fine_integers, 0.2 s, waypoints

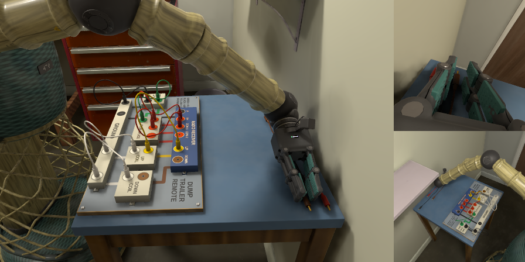R 961 -223 30, 28 -90 -33, -95 -30 0, 21. Camera 850 -690 493, -21 79 -58, 97 23 -3
96092,-22320,2969,17102,-12592,12134,2106

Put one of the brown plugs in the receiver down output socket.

96083,-22271,2930,17115,-12607,12125,5
